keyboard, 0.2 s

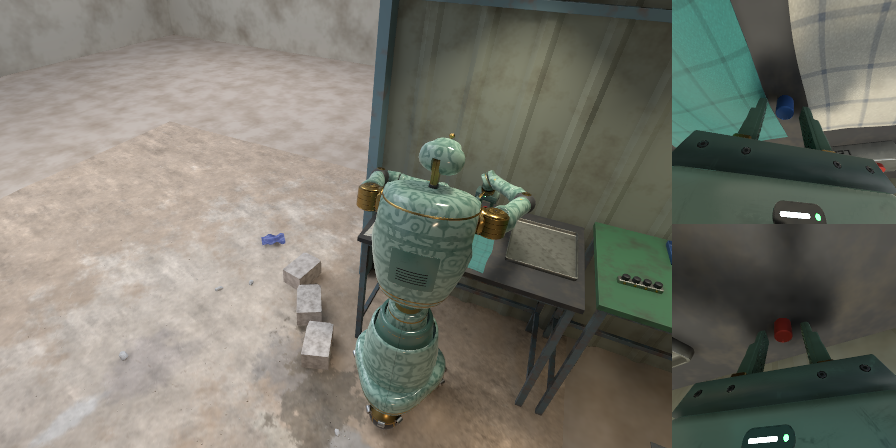R 825 1180 1753, 19 95 24, -79 1 61, 46. L 540 1180 1606, 16 98 12, -57 0 82, 46. Base. Camera 1206, 1 60 80, 100 -2 0

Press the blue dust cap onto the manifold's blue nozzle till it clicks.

R> f3 L> f3
